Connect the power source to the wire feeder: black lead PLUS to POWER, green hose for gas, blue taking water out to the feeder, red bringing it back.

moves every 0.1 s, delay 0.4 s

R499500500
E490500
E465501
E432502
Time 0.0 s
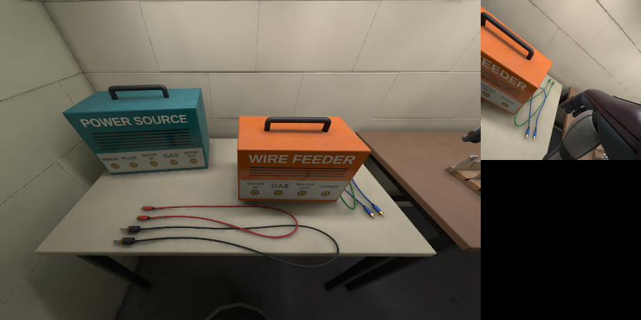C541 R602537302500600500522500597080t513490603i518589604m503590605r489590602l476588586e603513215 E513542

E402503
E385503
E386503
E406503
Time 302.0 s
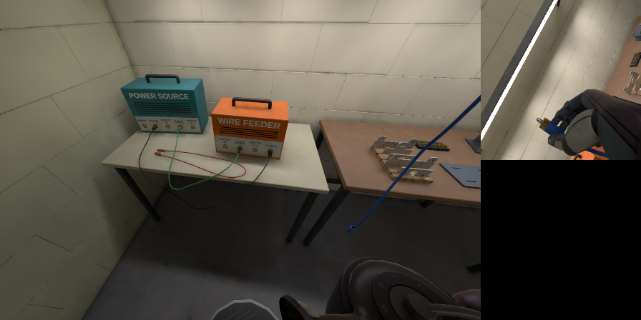C542 R599474317438483577573524564010t512527605i520550606m504550605r492536547l482535543e603534231 E476543

R498490501
R498493500
Re500497501
hold
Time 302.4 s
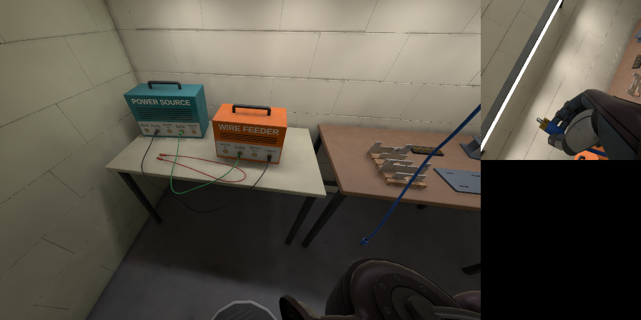C542 R600476317438483577573524564010t512527605i520550606m504550605r492536547l482535543e603535231 E476543

hold
R498499501
hold
hold
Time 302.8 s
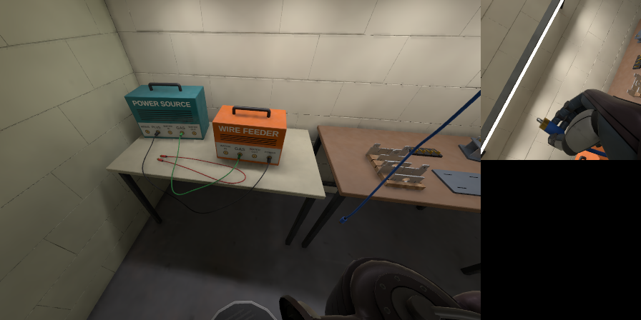C542 R600476317438483577573524564010t512527605i520550606m504550605r492536547l482535543e603535231 E476543

hold
hold
hold
hold
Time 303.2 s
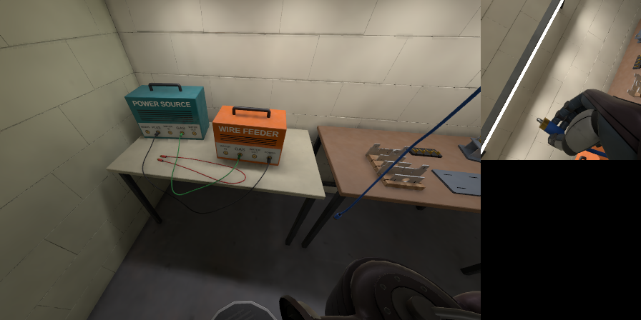C542 R600476317438483577573524564010t512527605i520550606m504550605r492536547l482535543e603535231 E476543

hold
hold
hold
hold
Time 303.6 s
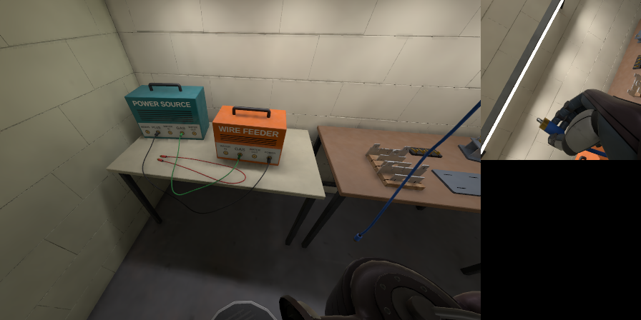C542 R600476317438483577573524564010t512527605i520550606m504550605r492536547l482535543e603535231 E476543

hold
hold
hold
hold
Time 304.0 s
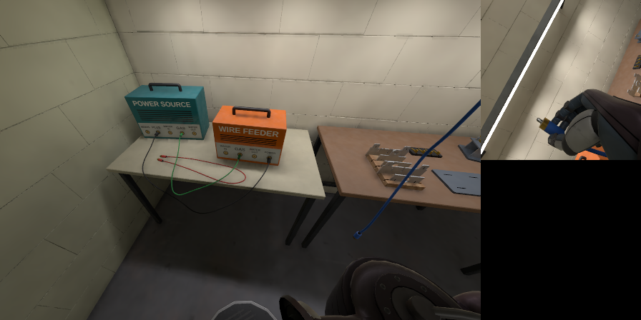C542 R600476317438483577573524564010t512527605i520550606m504550605r492536547l482535543e603535231 E476543

hold
hold
hold
hold
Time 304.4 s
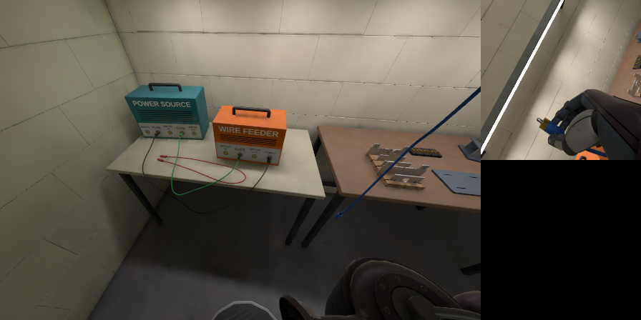C542 R600476317438483577573524564010t512527605i520550606m504550605r492536547l482535543e603534231 E476543

hold
hold
hold
hold
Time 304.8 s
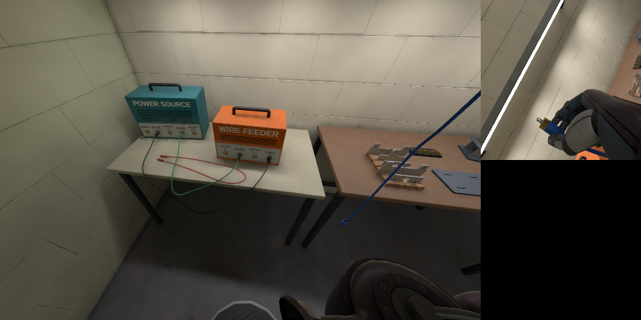C542 R600476317438483577573524564010t512527605i520550606m504550605r492536547l482535543e603534231 E476543

hold
Rt505524490i497486494m501490495
hold
hold
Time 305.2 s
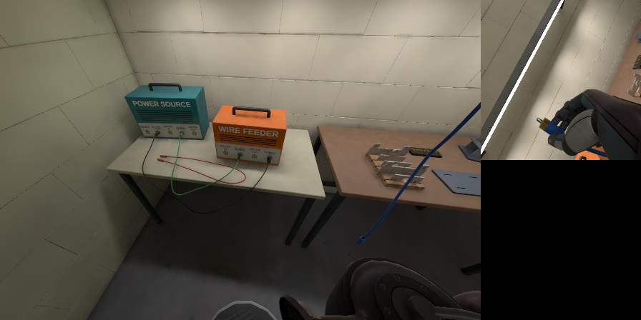C542 R600476317438483577573524564010t512527605i520550606m504550605r492536547l482535543e603534231 E476543

Ri498486495m499492497
hold
hold
hold
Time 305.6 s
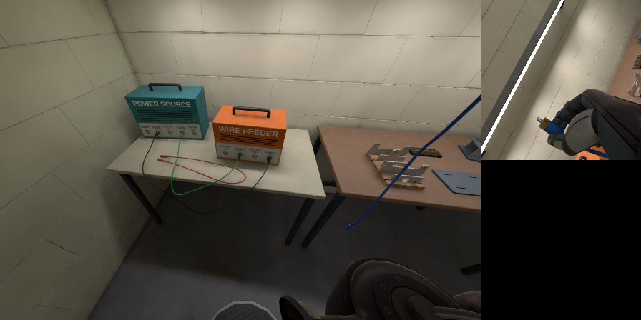C542 R600476317438483577573524564010t513527605i519550605m507550605r492536547l482535543e603534231 E476543

hold
hold
B503502501
Rt503523491m499491496 B508504501
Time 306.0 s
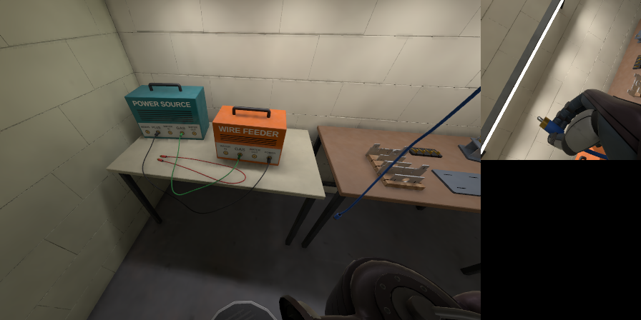C542 R600476317438483577573524564010t514528604i518551606m506551605r492536547l482535543e603534231 E476543

B514507502
B520510504
B526513505
B531515505
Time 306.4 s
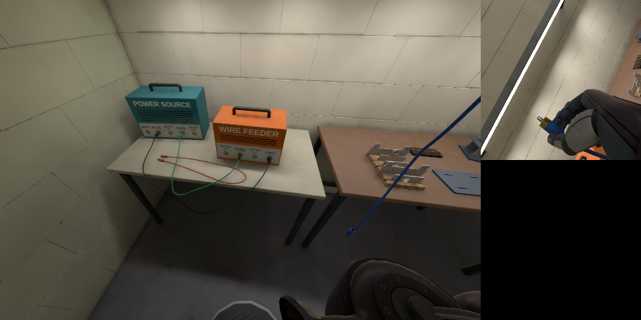C542 R600476317438483577573524564010t514528604i518551606m506551605r492536547l482535543e603535231 E476543

R497499501 B535518506
B540520507
B545523508
B550525509
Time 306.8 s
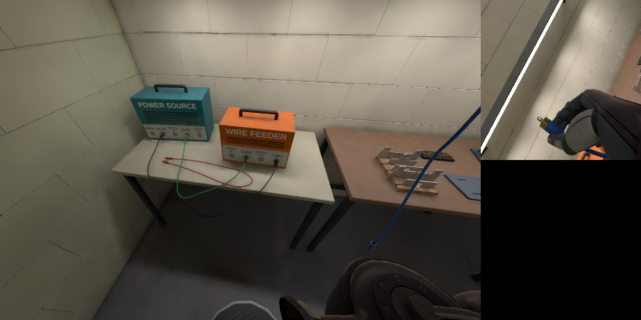C542 R599476318438483577573524564010t513528604i518551606m506551605r492536547l482535543e604534230 E476543

B552526510
B556528510
B559530510
Rt502522491i499486494m499491495 B561531511
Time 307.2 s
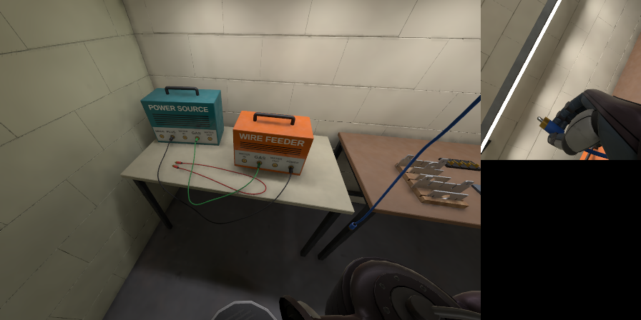C542 R599476318438483577573524564010t513528604i518551606m506551605r492536547l482535543e605534229 E476543

B563532511
B564532511
B564532512
B565533512
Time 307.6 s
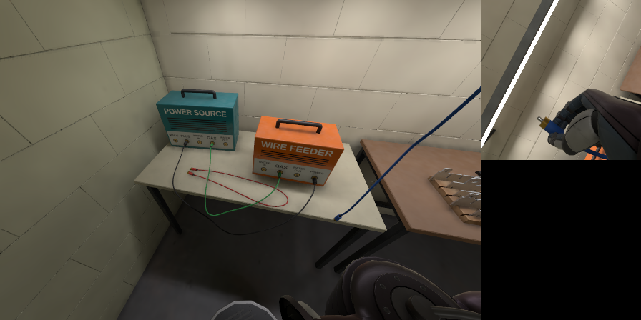C542 R599476318438483577573524564010t513528604i518551606m506551605r492536547l482535543e606534228 E476543

B563533511
B563532511
B562531511
B561530511
